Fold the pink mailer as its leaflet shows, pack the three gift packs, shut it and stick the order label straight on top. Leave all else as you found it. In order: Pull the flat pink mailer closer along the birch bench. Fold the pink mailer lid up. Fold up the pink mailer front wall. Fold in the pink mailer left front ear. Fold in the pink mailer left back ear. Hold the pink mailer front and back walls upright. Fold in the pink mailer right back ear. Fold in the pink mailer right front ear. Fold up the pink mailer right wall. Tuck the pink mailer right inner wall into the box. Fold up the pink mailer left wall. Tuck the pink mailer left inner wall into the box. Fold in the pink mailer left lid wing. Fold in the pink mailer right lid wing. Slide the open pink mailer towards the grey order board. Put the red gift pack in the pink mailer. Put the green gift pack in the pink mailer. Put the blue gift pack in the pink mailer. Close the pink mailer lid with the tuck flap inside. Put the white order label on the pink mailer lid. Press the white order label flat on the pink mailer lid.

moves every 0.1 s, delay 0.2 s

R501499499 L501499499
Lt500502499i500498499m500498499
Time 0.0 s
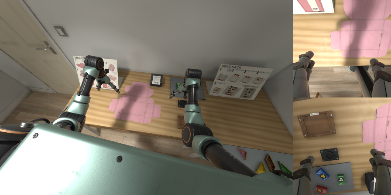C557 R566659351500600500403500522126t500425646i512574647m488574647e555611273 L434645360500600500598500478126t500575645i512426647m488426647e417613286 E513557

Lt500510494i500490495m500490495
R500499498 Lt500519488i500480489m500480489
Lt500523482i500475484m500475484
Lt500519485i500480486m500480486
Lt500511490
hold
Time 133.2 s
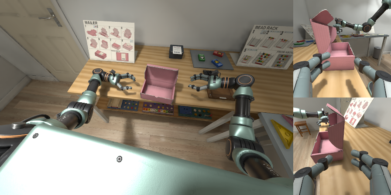C557 R574618353419543540542495591042t500470646i512529647m488529647e598612256 L477632364597510477476508403070t500545645i512457647m488457647e425608299 E513557

R503491482499504498500 L502520508498499506500t500528496i500475497m500472496
R503491481499504498500 L505520507498499506500t500526492i500472490m500472490
R503491481499503498500 L507518506498499506500t500519491i500480490m500480490
R503491480499503498500 L512514502498499505500
R503490481500504498500 L518511498499499503500
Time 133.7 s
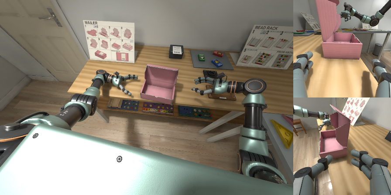C557 R576614344424547545548495587042t500470646i512529647m488529647e604613244 L479643368596518478477502403126t500584640i512417641m488417640e431602307 E513557

R503490481500504498500 L521507494t500503499
R503491482499503498500 L520503493t500501499
R501495488 L512501495
R500498495500501500500 L504500498
hold
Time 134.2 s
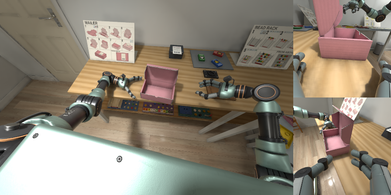C557 R577610336429550549553494584042t500470646i512529647m488529647e612610233 L488647367595521479478500402126t500590636i512412637m488411637e435605305 E513557

hold
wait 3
R500499499 L500498499
hold
hold
hold
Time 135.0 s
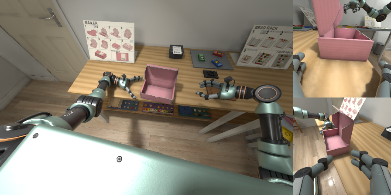C557 R577610335429550549554494584042t500470646i512529647m488529647e612610232 L488647367596521479478500402126t500590636i512412637m488411637e435605305 E513557

L520498493t500493505i500507505m500507505
L537498488t500489508i500511508m500511508
R500499498 L532499489t500489507m500511507
L514499495t500488506i500512506m500512506
Lt500499500i500501500m500501500
Lt500498500i500501500m500501500
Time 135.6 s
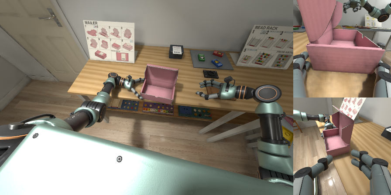C557 R577610335429550549554494584042t500470646i512529647m488529647e612610232 L499647364595521479478500402126t500580643i512421644m488421644e439610300 E513557

Lt500496502i500503501m500502501
R500499499 Lt500494503i500505502
Lt500493503i500506503m500505503
Lt500492503i500507503m500506503
L500499495500498500500t500491503i500508503m500508503
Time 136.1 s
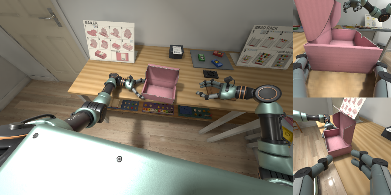C557 R577610335429550549554494584042t500470646i512529647m488529647e613610232 L499647364596521479478500402126t500577644i512423644m488423645e440610300 E513557

L500499491500497500500t500490504i500510504m500509503
L499499492t500489504i500511504m500510503
L499499496500499500500t500488505m500510504
hold
Lt500485505i500512504m500510504
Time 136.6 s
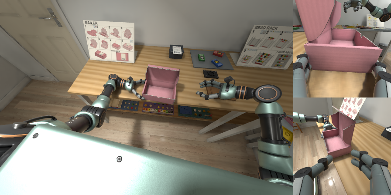C557 R577610335429550549554494584042t500470646i512529647m488529647e613610232 L499647362596521481481500402126t500576644i512424645m488425645e438614296 E513557

Lt500484505i500513505m500512504
hold
Lt500483505i500514505m500514504 B503499501
Lt500482505i500516505 B513497504
L500499500t500481506m500515505 B527494508
Lt500480506i500517505m500515505 B540491512
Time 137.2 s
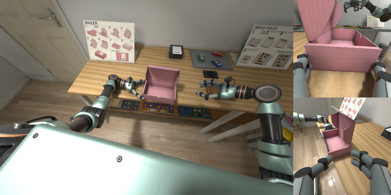C557 R577610336429550549554494584042t500470646i512528647m488529647e613610234 L500647362596521482481500402126t500575645i512424645m488425645e439614297 E513557

B550488515
Lt500478506i500518505m500517505 B556487517
Li500517505m500516505 B559487518
Lt500481506i500515505m500514505 B559487518
Lt500483506i500513505m500513505 B555488517
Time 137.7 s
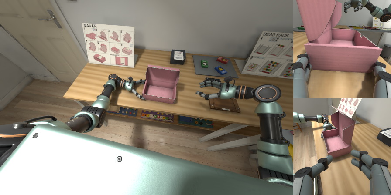C557 R577610336429550549554494584042t500470646i512529647m488529647e613610236 L499647362596521482481500402126t500575645i512425645m488425646e439614298 E513557

Lt500484505m500512504 B546490514
Lt500485505i500512505m500512504 B534492511
Lt500476507i500519506m500518506 B521495507
Lt500471507i500524506m500522506
Lt500470507
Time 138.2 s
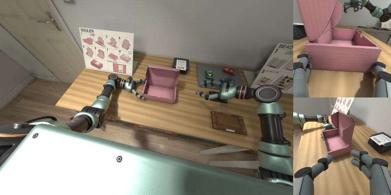C558 R577611334429550549554494584042t500470646i512529647m488529647e613609231 L499647361596521482481500402126t500576645i512424645m488425646e437614294 E513557

hold
Lt500473507i500521506m500520506
Lt500477506i500518506m500518505
Lt500479506i500517506m500516505
Lt500481505i500516505m500515504
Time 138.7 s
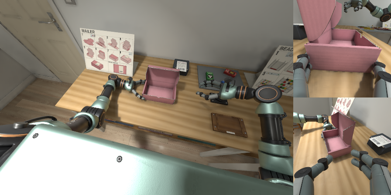C557 R577610335429550549554494584042t500470646i512529647m488529647e613610233 L499647362596521482481500402126t500575645i512425645m488425646e438614296 E513557

Lt500477506i500519506m500518505
Lt500472507i500524507m500522506
Li500523506m500521506
Lt500473507i500522506
E488499
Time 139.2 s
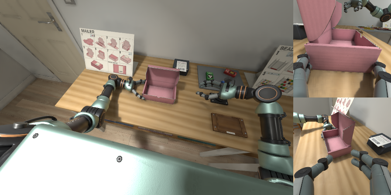C557 R577610335429550549554494584042t500470646i512529647m488529647e613610232 L499647361596521482481500402126t500575645i512425646m488425646e438614295 E513557

E462497
E428495
E401494
E390493
E400494
E428495
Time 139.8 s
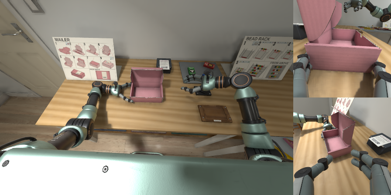C556 R544611352417550526527494596042t500470646i512529647m488529647e608610264 L462647354597521511511500401126t500575645i512425646m488425646e422614273 E496556

hold
hold
hold
hold
hold
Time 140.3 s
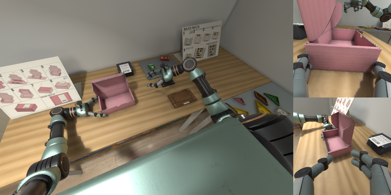C555 R505611359413550500496494600042t500470646i512529647m488529647e593610294 L426648336589521540541500409126t500575645i512425646m488425646e414615246 E478555

hold
R504499497501498498500i500501500 Lt500474507i500520506m500519506
R522502485503491490500t500491500i500509500m500509500 Lt500488504i500510503m500509503
R542504472505483480500t500483500i500518500m500517500 Lt500501500i500500501m500499500
R553506465507479475500t500476500i500525500m500525500 Lt500502500i500499500m500498500
R553506465507478475500t500474500i500527500m500527500 Lt500502499i500498499m500498499
